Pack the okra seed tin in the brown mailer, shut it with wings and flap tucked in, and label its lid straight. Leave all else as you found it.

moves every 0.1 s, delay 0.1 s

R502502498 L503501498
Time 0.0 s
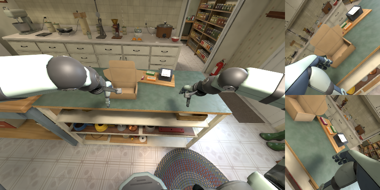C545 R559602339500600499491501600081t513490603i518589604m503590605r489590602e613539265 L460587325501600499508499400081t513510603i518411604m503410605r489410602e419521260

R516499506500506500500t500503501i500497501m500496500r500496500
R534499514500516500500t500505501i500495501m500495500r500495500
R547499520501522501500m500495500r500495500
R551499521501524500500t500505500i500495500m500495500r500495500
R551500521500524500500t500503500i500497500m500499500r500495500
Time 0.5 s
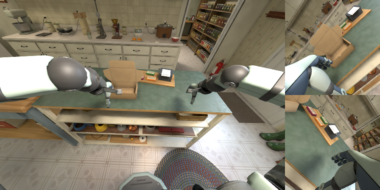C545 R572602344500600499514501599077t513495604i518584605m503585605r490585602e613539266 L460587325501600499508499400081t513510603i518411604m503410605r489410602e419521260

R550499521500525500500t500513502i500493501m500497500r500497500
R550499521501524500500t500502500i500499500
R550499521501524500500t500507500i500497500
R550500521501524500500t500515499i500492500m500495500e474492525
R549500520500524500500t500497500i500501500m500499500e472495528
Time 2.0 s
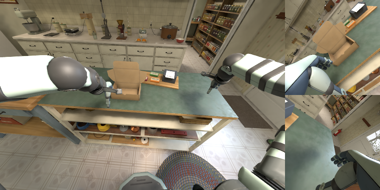C544 R609601361500600501571500571069t513499604i518580606m503580605r490581602e605541276 L459586325501600499508499400081t513510603i518411604m503410605r489410602e420522262

B548496565
B551495571
B553495573
B552496573
B549497569
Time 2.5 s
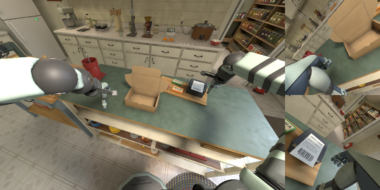C546 R603603355499600499571502571069t513499604i518580606m503580605r490581602e598537261 L454586319500600498508498400081t513510603i518411604m503410605r489410602e409521248

B543497561
B535497550
B526497537
B515498522
hold
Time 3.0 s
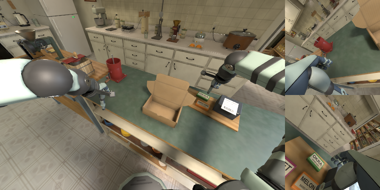C546 R605600355500600500570500571069t513499604i518580606m503580605r490581602e603537267 L455585319501600499508499400081t513510603i518411604m503410605r489410602e412521250

R504500496
hold
hold
hold
hold
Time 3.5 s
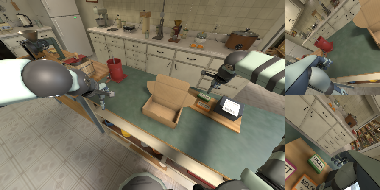C545 R604600356500600501570500571069t513499604i518580606m503580605r490581602e602537270 L455585320501600499508499400081t513510603i518411604m503410605r489410602e410521251

hold
hold
hold
hold
R506512505 L500501497
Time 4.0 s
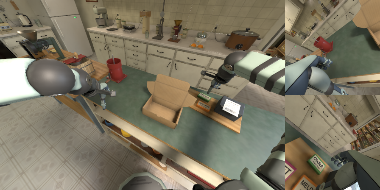C546 R604601356500600500570500571069t513499604i518580606m503580605r490581602e601537269 L455586320501600499508499400081t513510603i518411604m503410605r489410602e410521251

R514524515
R519531521
R520530521
R518529519
R516525516
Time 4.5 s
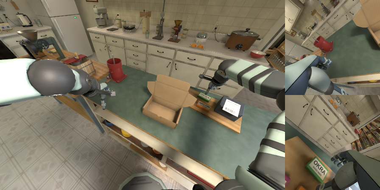C546 R611613365500600500571501571069t513499604i518580606m503580605r490581602e599543277 L455586320501600499508499400081t513510603i518411604m503410605r489410602e410521251

R511515508
R505506501
hold
hold
R503500497500501500500
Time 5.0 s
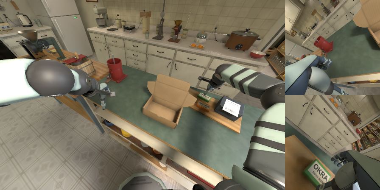C545 R614618369500600500570500571069t513499604i518580606m503580605r490581602e597548282 L455586320501600499508499400081t513510603i518411604m503410605r489410602e410521251

hold
R502506498 L502500498
R503515498500501499500
R504522498
R504523499
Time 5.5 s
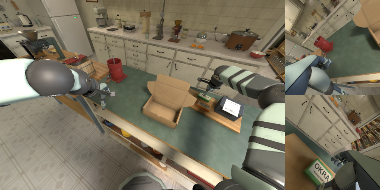C545 R615622369500600500571500570069t513499604i518580606m503580605r490581602e597550283 L455586320501600499508499400081t513510603i518411604m503410605r489410602e410521251

R504520498
R503517498
R502516497
R502515498
R502512498
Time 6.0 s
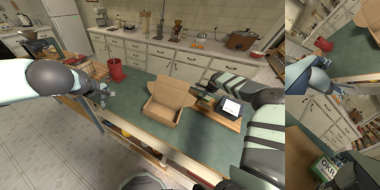C545 R615632369500600500571500570069t513499604i518580606m503580605r490581602e597554285 L455586320501600499508499400081t513510603i518411604m503410605r489410602e410521251

hold
hold
hold
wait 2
R503501496
R504501496
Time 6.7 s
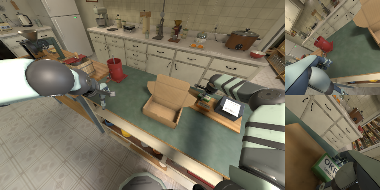C545 R615634369500600500572500570069t513499604i518580606m503580605r490581602e597556286 L455586320501600499508499400081t513510603i518411604m503410605r489410602e410521251

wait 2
R502501497
hold
Rt500503500i500499500m500497500r500497500
Rt500506500i500495500m500493500r500494500
Rt500509500i500492500m500490500r500491500
Rt500505500i500490500m500493500r500494500
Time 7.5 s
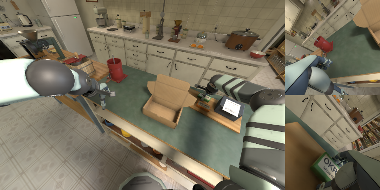C545 R616634369500600500571500570064t513501604i518578606m503578605r490578602e597556285 L455586320501600499508499400081t513510603i518411604m503410605r489410602e410521251

Rt500505500i500497500m500495500r500495500
Rt500501500i500502500m500499500r500495500
Rt500507500i500499500m500499500
Rt500513500i500494500m500497500r500499500
Rt501519498i500491499m500495499r500498500
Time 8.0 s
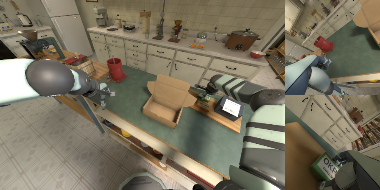C545 R616634369500600500572500570055t513505604i518573606m503572605r489571602e597556285 L455586320501600499508499400081t513510603i518411604m503410605r489410602e410521251

Rr500497500
Rt500518498i500491499m500494499
R502501498
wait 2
R502500498
R502496498
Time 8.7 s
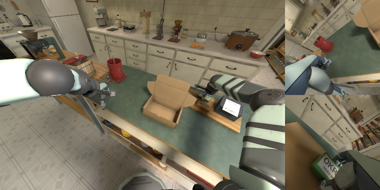C545 R616634369500600500571500570051t513508605i518571605m503571605r489571602e597556285 L455586320501600499508499400081t513510603i518411604m503410605r489410602e410521251

R503489496
R504477494
R505467491
R505461488
R502461482
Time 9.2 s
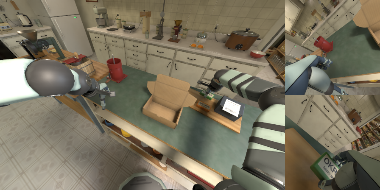C546 R617624367500600500571500570051t513508605i518571605m503571605r489571602e598551282 L454586320501600499508499400081t513510603i518411604m503410605r489410602e410521251

R494463473500499500500e499480488
R486467462
R477474452500498500500
R472480446500498500500
R470483445499497500500
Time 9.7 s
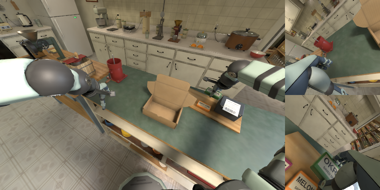C545 R608607351500600501569499572051t513508605i518571605m503571605r489571602e606541267 L455586320501600499508499400081t513510603i518411604m503410605r489410602e410521251

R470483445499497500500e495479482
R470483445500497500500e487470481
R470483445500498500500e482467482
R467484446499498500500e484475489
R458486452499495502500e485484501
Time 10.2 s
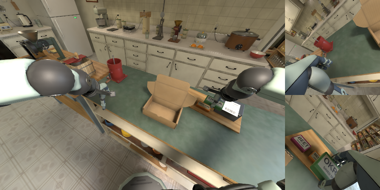C545 R591598324501600501565498576051t513508605i518571605m503571605r489571602e610533249 L455586320501600499508499400081t513510603i518411604m503410605r489410602e410521251

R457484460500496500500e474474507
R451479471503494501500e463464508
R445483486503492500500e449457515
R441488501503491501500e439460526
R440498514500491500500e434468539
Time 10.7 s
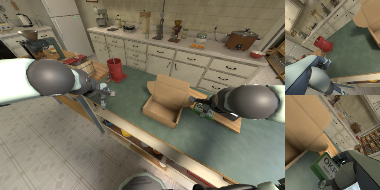C545 R565592310501600501556498583050t513509605i518571605m503571605r489570602e603525247 L455586320501600499508499400081t513510603i518411604m503410605r489410602e410521251

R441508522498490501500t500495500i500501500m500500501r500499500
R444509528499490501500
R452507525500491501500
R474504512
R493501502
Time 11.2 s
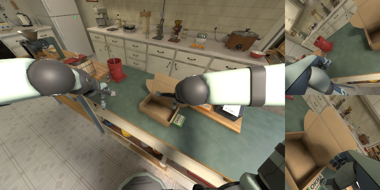C546 R537595322501600500542500591043t513512604i518567605m503568605r489568602e579515261 L455586320501600499508499400081t513510603i518411604m503410605r489410602e411521251

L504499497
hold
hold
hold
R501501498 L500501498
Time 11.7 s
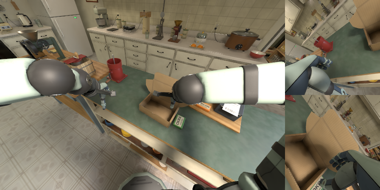C545 R536595322500600500541500591044t513511604i518567605m503568605r489568602e577515262 L455586320501600499508499400081t513510603i518411604m503410605r489410602e411521251

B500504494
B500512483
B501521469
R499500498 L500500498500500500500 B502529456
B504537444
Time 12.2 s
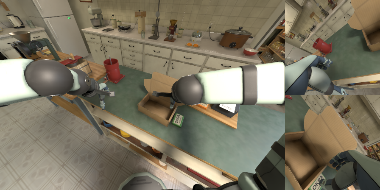C545 R535595322500600500541500591044t513511604i518567605m503568605r489568602e576515264 L454586320501600499508499400081t513510603i518411604m503410605r489410602e410521250

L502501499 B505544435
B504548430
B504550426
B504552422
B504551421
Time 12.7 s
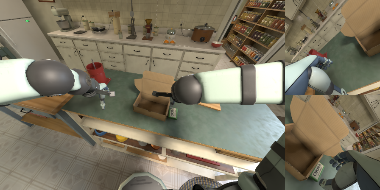C545 R535595322500600500542500591044t513511604i518567605m503568605r489568602e576515266 L454586321500600499508499400081t513510603i518411604m503410605r489410602e411521250

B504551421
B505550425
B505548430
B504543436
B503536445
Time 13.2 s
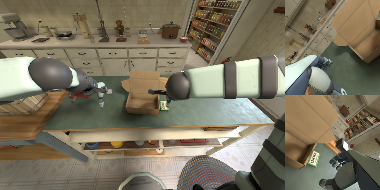C545 R531595326501600500542500591044t513511604i518567605m503568605r489568602e570515271 L450587325501600498508498400081t513510603i518411604m503410605r489410602e407523254

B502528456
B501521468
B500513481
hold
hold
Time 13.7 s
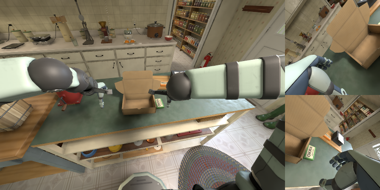C545 R531595326500600500542500591044t513511604i518567605m503568605r489568602e568515270 L450586324501600499508499400081t513510603i518411604m503410605r489410602e405523256

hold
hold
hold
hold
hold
